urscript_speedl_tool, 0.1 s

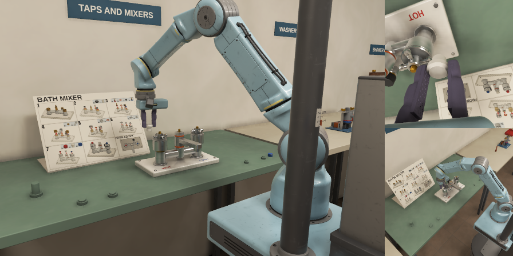R -162 213 1043, -1 100 -1, -87 -1 -50, 24. Base. Camera 397, 0 21 98, 100 -1 0

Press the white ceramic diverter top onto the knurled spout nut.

speedl(in_tool([-0.048, -0.215, -0.038, 0.00, 0.00, 0.00]), a=5)
rq_move(255)
set_base([0.000, 0.000, 0.00])
